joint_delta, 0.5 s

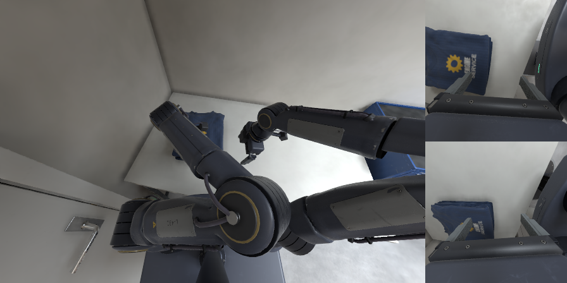R joints 27 7 47 126 -19 48 -59, 335 -125 1074, 10 21 -97, -100 0 -10, 110. L joints -88 70 -105 125 -118 -81 50, 334 81 1074, 9 -21 -97, -100 0 -10, 109. Torso joints 588. Base. Head 0 57. Camera 41 -1 1588, 54 0 -84, 0 -100 0

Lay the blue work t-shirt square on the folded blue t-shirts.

R517469500513536505461500 L473504492509493491518500 B500500500
